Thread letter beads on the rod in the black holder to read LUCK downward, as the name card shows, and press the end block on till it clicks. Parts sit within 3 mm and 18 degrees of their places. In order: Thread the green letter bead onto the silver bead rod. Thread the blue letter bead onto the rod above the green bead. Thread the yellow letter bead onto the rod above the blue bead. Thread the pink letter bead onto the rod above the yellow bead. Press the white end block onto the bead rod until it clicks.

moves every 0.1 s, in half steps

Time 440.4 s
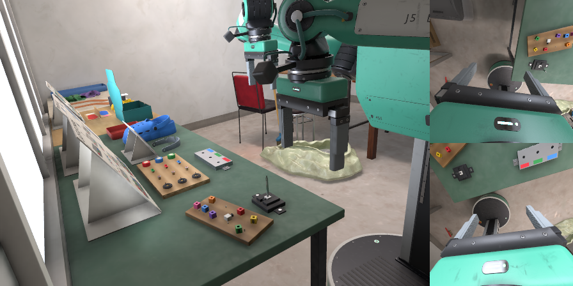C521 R530544473499600500458500591110e534503564 L534556363501600500458500591110e614514318

R502498501500500500460 L502498501
R499504489500502500460 L505498495
R493516473500506500460 L508496486
R487526452500514500460 L514492473
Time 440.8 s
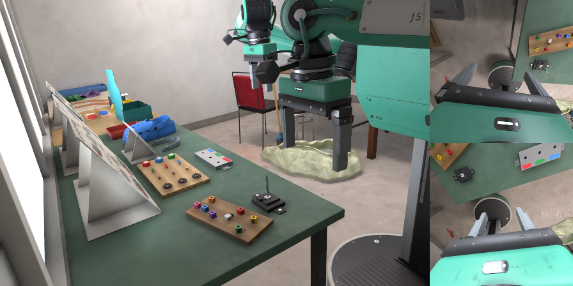C521 R529546469500600500462500592056e532502562 L535555361501600500458500591110e615514318

R481534436500524500460 L519490462
R475542426500536500477 L524486453
R474548418499548502500e469492418 L526484447
R471552413499558502500e471492411 L526486447
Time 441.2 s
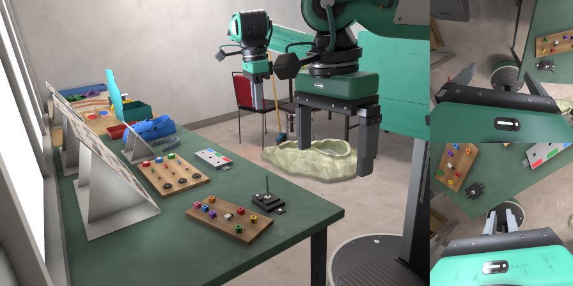C521 R523556452500600501491499600022e526501547 L540552351501600500458500591110e622514314

R471552413499564502500e474498409 L524486451
R471554413498568501500e476504408 L519488462
R469554412498570501500e479510407 L513490475
R468554414498572501500e484512404 L508494486
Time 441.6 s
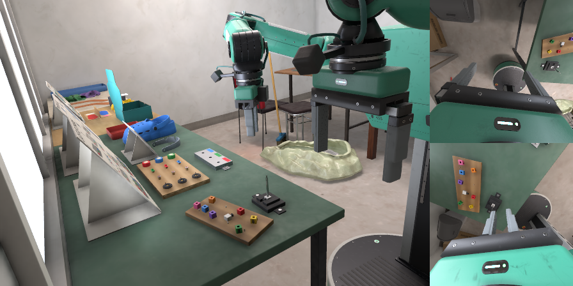C521 R516568433500600501541499591022e521501527 L543551343501600500458500591110e628515311

R470554415499574502500e488514405
R470554415499572502500e490522404
R470556415498570501500e494528405
R470558416498566501500e500530406
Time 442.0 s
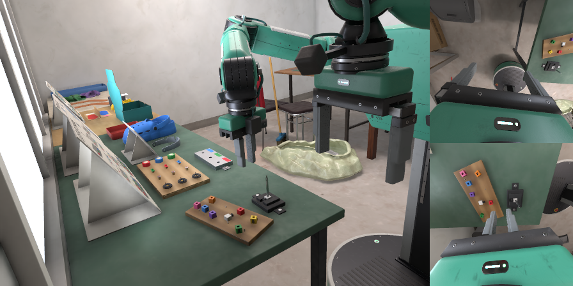C521 R509581414500600501582499557022e519505506 L543551342501600500458500591110e628515311

R472558417498562501500e502538405
R474556424498554501500e506538412
R476552433498542501500e508542419
R479546444499532502500
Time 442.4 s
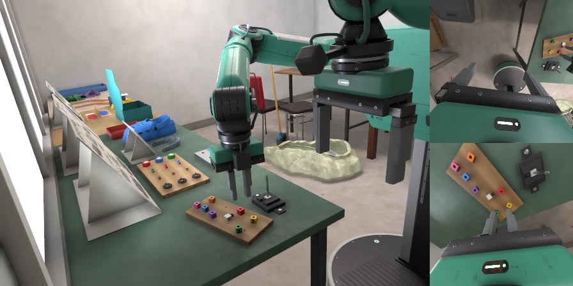C521 R503593397500600501597500524022e520513487 L543551342501600500458500591110e628515311

R484542456499522502500
R489534472498512501500
R496528486
R499520496
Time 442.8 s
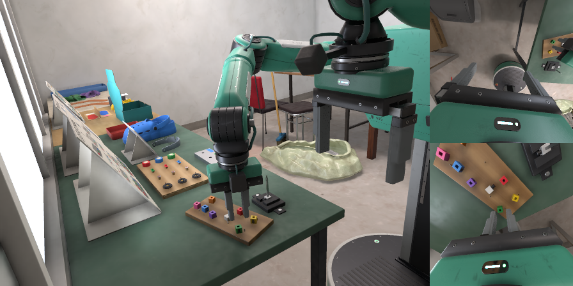C521 R501601391500600500599500516022e522520479 L543551343501600500458500591110e628515311

R500508500
R499502502
hold
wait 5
R503496503 L503496505
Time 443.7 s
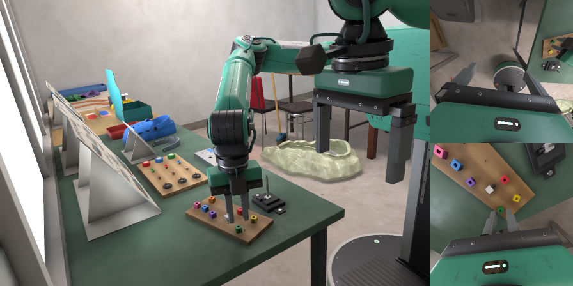C521 R501601391500600500599500516022e522520478 L543551342501600500458500591110e628515311

R503496505
L503496505
hold
hold
hold
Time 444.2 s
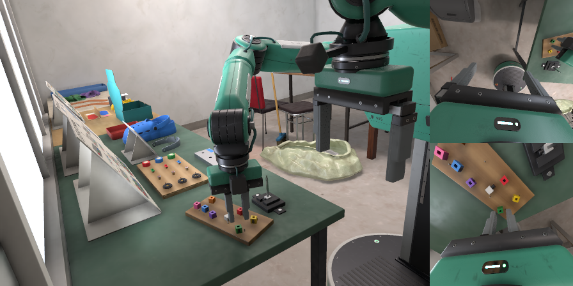C521 R501601391500600500599500516022e522520479 L544550343501600500458500591110e628515311

R499508502500502500500
R498518501
R496522501500502500500
R498520499
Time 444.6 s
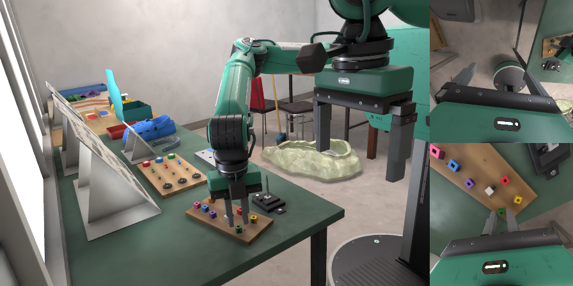C521 R500605391500600500599500515022e522523478 L544550343501600500458500591110e628515311

R500516500
R499512502
R501506502
R501502502
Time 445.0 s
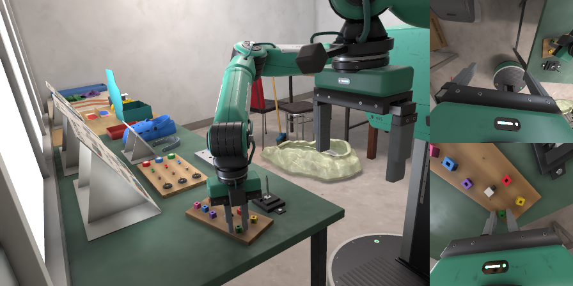C521 R500608391500600500599500515022e521524477 L544550343501600500458500591110e628515311

hold
hold
R501500502500500500478
hold
hold
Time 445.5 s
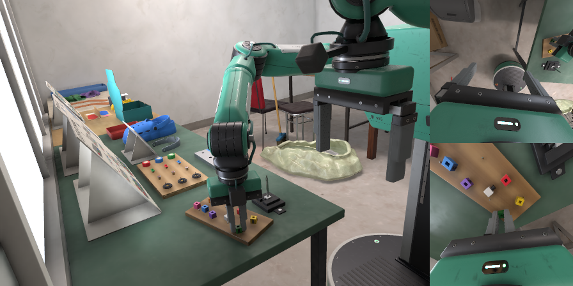C521 R500608391500600500599500515013e522524477 L544550343501600500458500591110e628515311

hold
R501490504
R502472507
R509454513500486500500
R520446526500458500500
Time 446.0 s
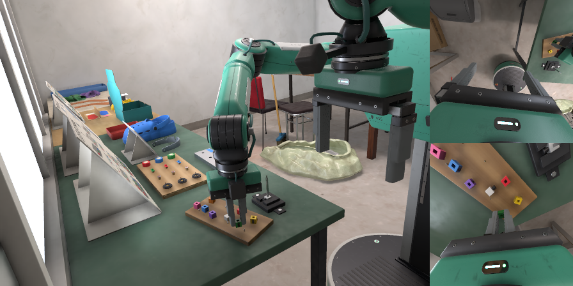C521 R501603392500600500598500519013e521521479 L543550343501600500458500591110e628515311

R526448534500434500500
R525454536500422500500e493474540
R525462536501418498500
R527466537501416498500
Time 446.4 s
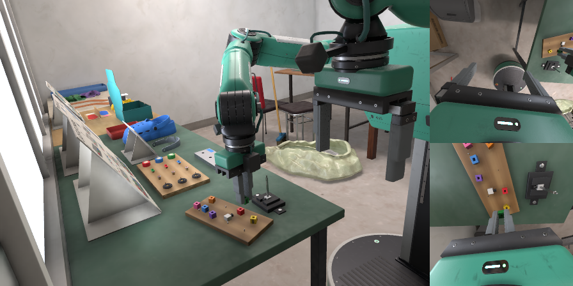C521 R506593399499600500573500568013e519515488 L544550343501600500458500591110e628514311

R527470537500416500500
R525472536500416500500
R525472536501416498500
R529472537501416498500e496492536
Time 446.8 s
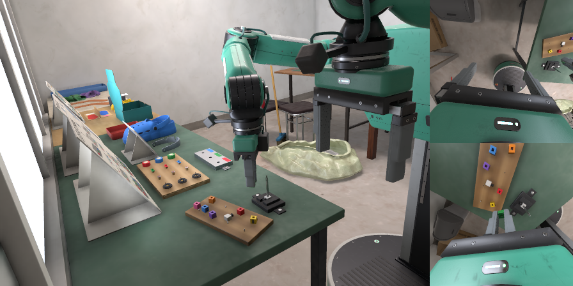C521 R512587407500600500518500598013e517514498 L544550343501600500458500591110e628515311

R532474542500416500500e497490539
R532476547500418500500e496494543
R532482547500432500500
R531492544500454500500
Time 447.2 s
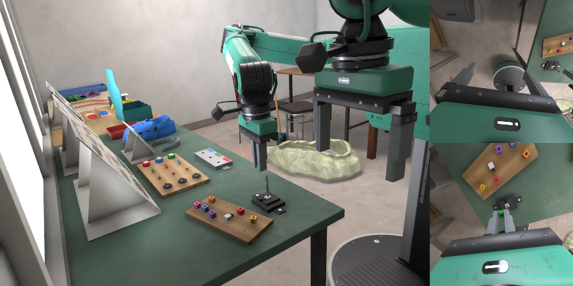C521 R519582416500600500460500592013e517511508 L544550343501600500458500591110e628514311

R526506532501474498500
R514514516
R506514508500498500500
R503508505
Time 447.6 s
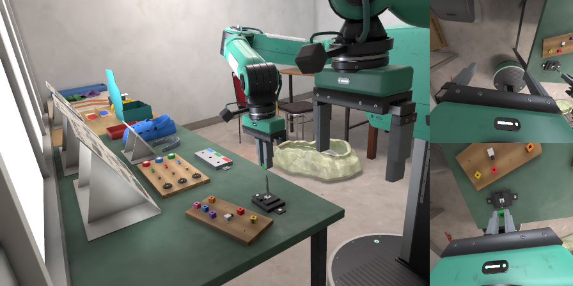C521 R522584421500600500449500586013e516513512 L543550343501600500458500591110e628514311

R501504502
hold
hold
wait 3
R501508502
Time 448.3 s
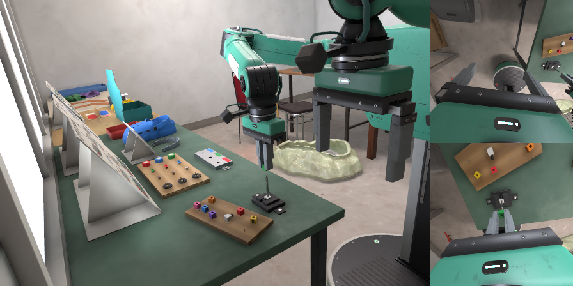C521 R522585421500600500449500586013e516513512 L544550343501600500458500591110e628514311

R501518504
R501520504
R501516502
R503516503
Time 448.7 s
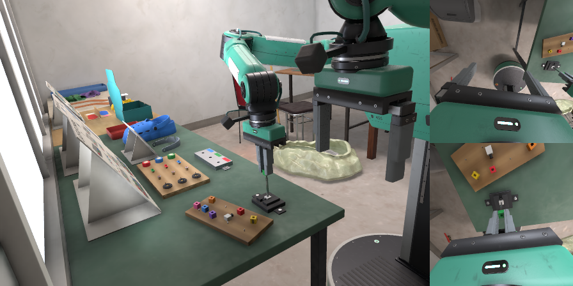C521 R522589421500600500450500586013e516515512 L543550343501600500458500591110e628514311

R503518503
R501524502
R500532500
R500536500
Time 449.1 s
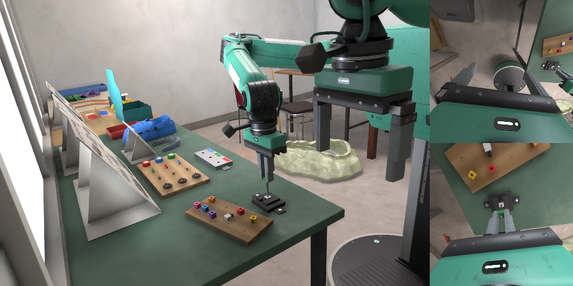C521 R522595421500600500449500586013e515518511 L544550343501600500458500591110e628514311

R501538502
R501536502e498516493
R501534502
R501522502
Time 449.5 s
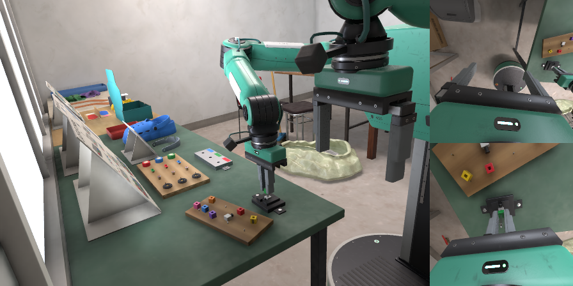C521 R522603421500600500450500586013e514522510 L544550343501600500458500591110e628515311

R501512502
hold
hold
hold
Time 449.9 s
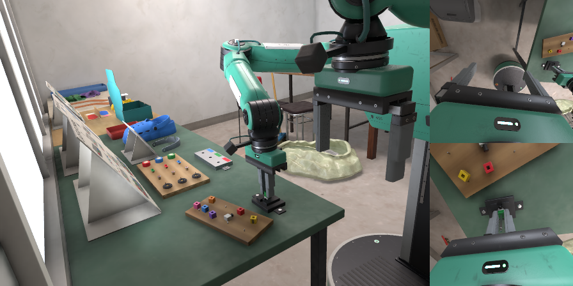C521 R522605421500600500450500586013e514523509 L544550343501600500458500591110e628515311

R502498501500500500510
R502498501500500500509
R501498502
hold
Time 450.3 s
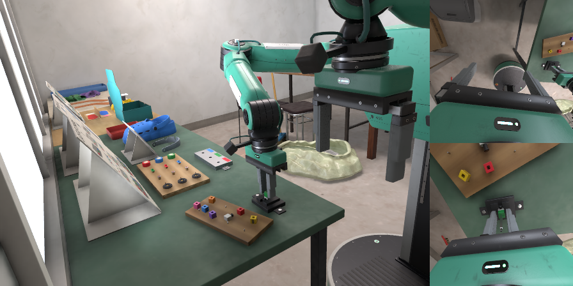C521 R522605421500600500450500586022e514523509 L544550343501600500458500591110e628515311

R501486502
R501466502
R502444501
R502426501
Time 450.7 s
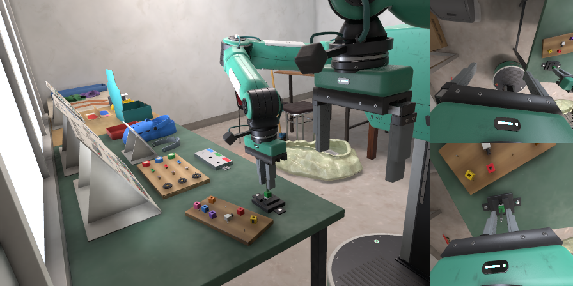C521 R522596421500600500449500586022e515520510 L543550343501600500458500591110e628515311

R480428498500514500500
R443448494502536501500e505476495
R417474491500560500500e503486488
R409498491500580500500
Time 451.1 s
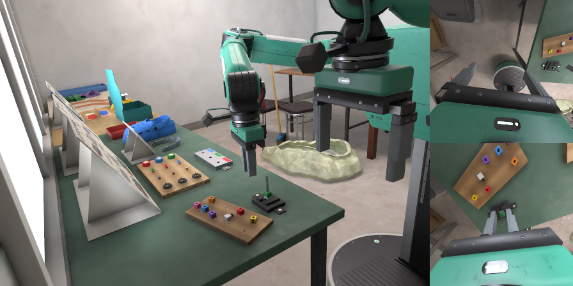C521 R509587419500600500481500598022e516514510 L544550343501600500458500591110e628515311

R411516491500590500500
R417526491500592500500
R422530490499590502500
R426534491501582502500e501520461
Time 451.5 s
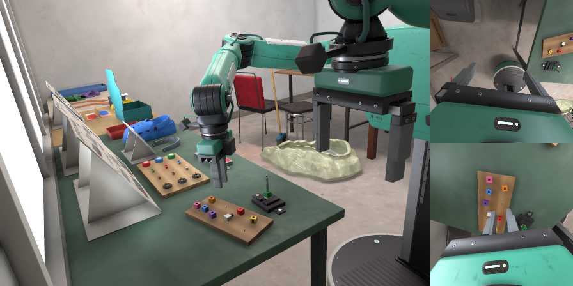C521 R491593416500600500547500588022e515518505 L543550343501600500458500591110e628514311

R435540494499566502500
R447540495499546502500
R465536498499524502500
R484530499499508502500
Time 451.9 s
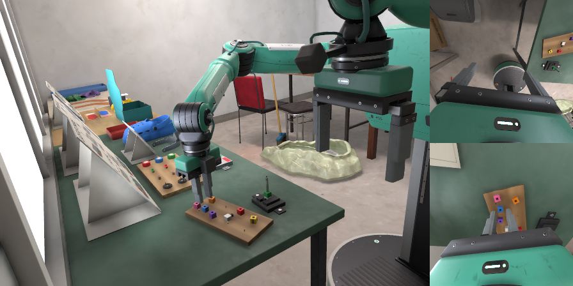C521 R480601415500600500571500571022e515523499 L543550343501600500458500591110e628514311

R496520501
R499512502
hold
hold
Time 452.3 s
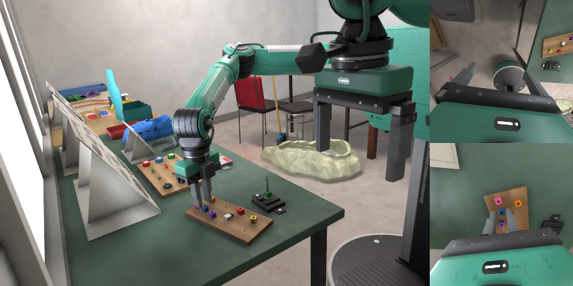C521 R480604415500600500571500571022e515525498 L544550343501600500458500591110e628514311

R502498501
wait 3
R504506501500502500500
R504512499
R504514499
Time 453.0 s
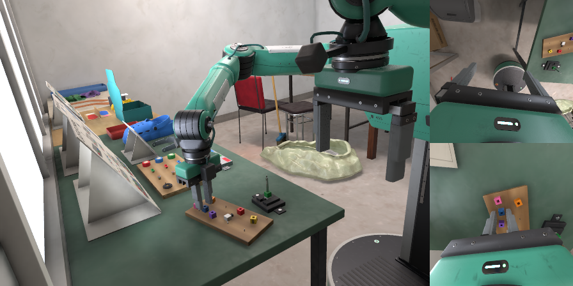C521 R480605415500600500571500570022e515526497 L544550343501600500458500591110e628514311

R502514501
R501512502
R501510502
hold
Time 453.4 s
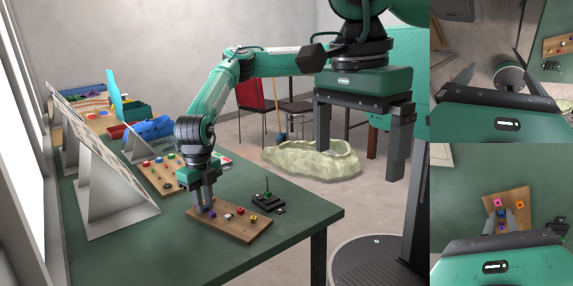C521 R480608415500600500571500570022e515528497 L544550343501600500458500591110e628514311

hold
hold
R501498502500500500478
hold
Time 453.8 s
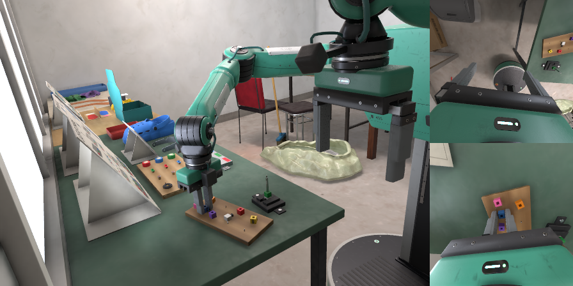C521 R480609415500600500571500570013e515528497 L544550343501600500458500591110e628514311

hold
hold
R503486503
R508468502
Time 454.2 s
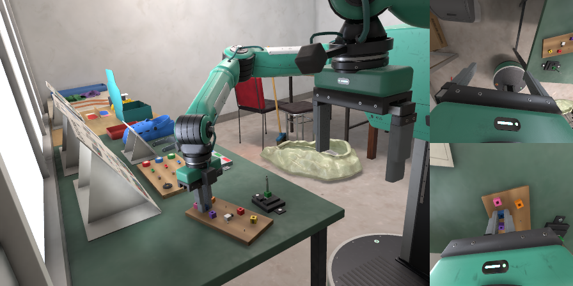C521 R481607415500600500571500570013e515527497 L543550343501600500458500591110e628514311

R524450505500486500500
R543442508500462500500
R561440511498438499500
R573442513501420498500e502468528
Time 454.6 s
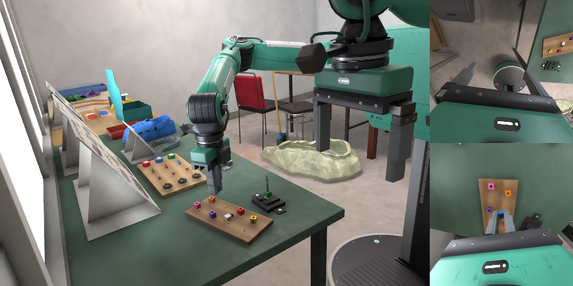C521 R491595416499600500543501590013e515520503 L544550343501600500458500591110e628514311

R579448514501410498500e503470526
R582454513501406498500e503478526
R584460513501410498500e502484521
R584466513501418498500e502488515
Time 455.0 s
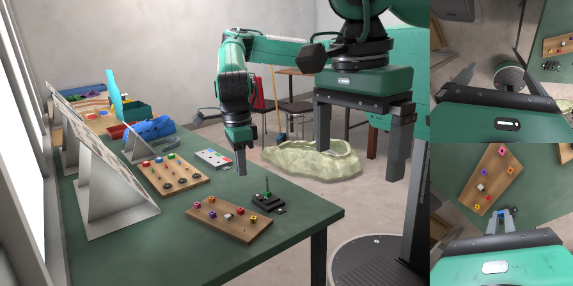C521 R508585419500600500477500597013e516514509 L544550343501600500458500591110e628515311

R578476512500434500500
R568490511500456500500
R549504510501476498500
R527514506
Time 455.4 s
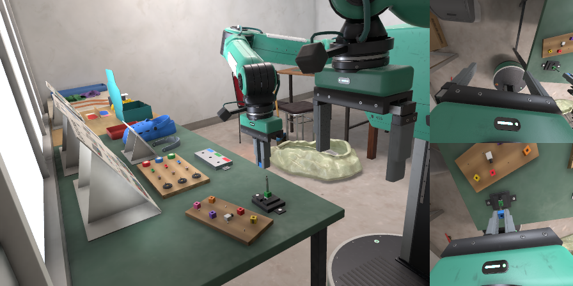C521 R521584421500600500450500586013e516513512 L544550343501600500458500591110e628514311

R512516503
R506510502
R503504503
R501500502
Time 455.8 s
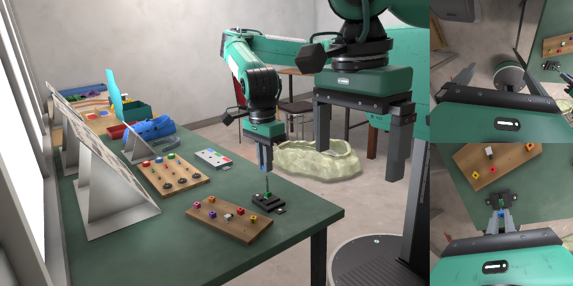C521 R522587421500600500450500587013e516514512 L544550343501600500458500591110e628514311

hold
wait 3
R504506501
R504516501
R503518503
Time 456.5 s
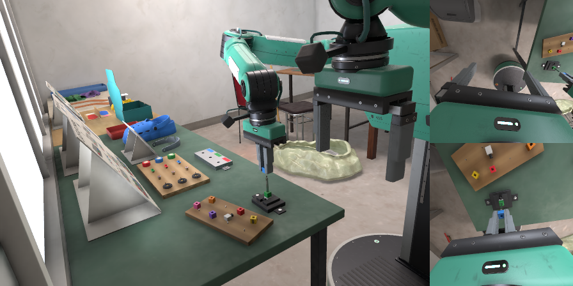C521 R522588421500600500450500587013e516515511 L544550343501600500458500591110e628514311

R501516502
R501516502
R501516502
R501520502
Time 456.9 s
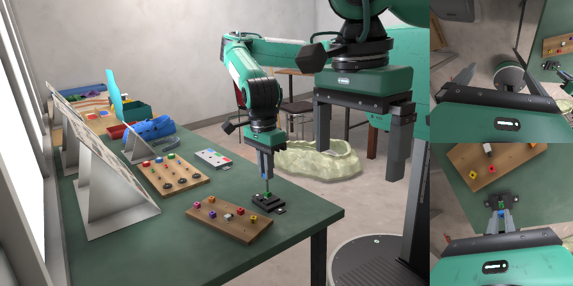C521 R522592421500600500450500587013e515517511 L544550343501600500458500591110e628514311

R502524501
R502526501e498510491
R501526502
R501526502
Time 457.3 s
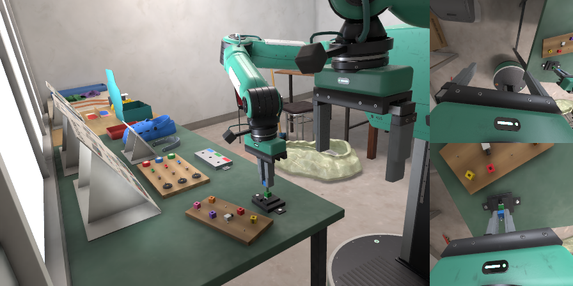C521 R522598421500600500450500587013e515519510 L544550343501600500458500591110e628514311

R501524502
R501516502
R501508502
hold
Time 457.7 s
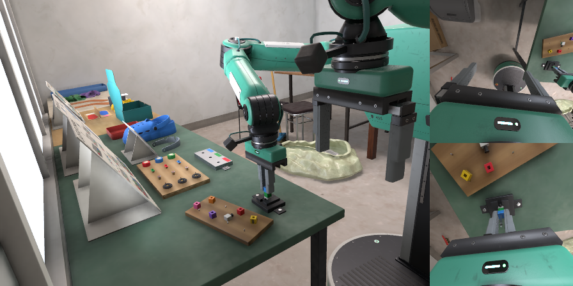C521 R522602421500600500450500587013e515521510 L543550343501600500458500591110e628514311

R502500501
hold
hold
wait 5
R501500502500498500510
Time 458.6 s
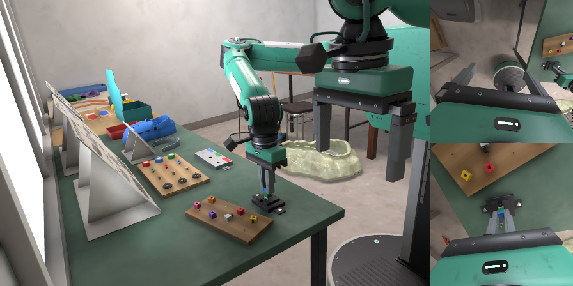C521 R522602421500600500450500587013e515522509 L544550343501600500458500591110e628514311

R501500502500498500509
hold
hold
R502488501
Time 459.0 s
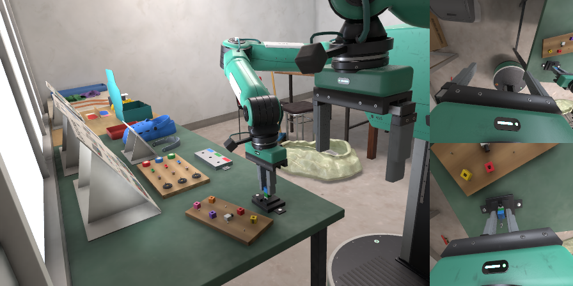C521 R522603421500600500449500586022e514522509 L544550343501600500458500591110e628514311

R502466501
R500444500
R499426498500502500500
R493432488500524500500
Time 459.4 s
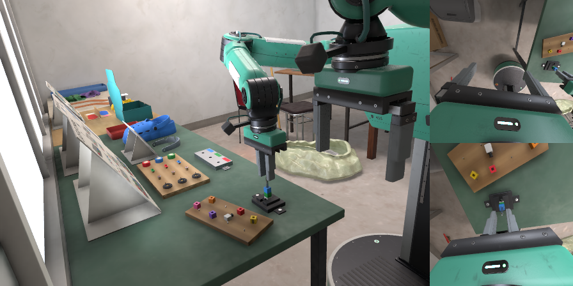C521 R522590420500600500452500588022e515517511 L544550343501600500458500591110e628514311

R485460473500560500500e508474471
R481488465500586500500e508482459
R481500465500594500500e505492460
R484506470500594500500e505496462
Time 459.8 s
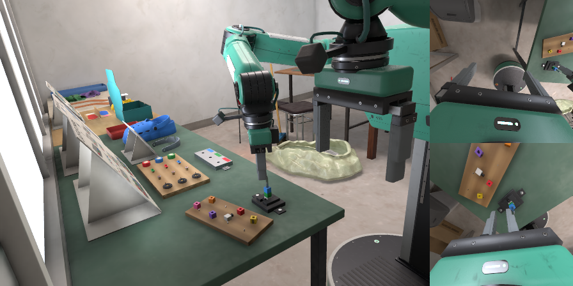C521 R518587413500600500513500599022e517512504 L543550343501600500458500591110e628514311

R486510475500594500500
R488510476499594502500
R490512476500594500500
R490514478500594500500
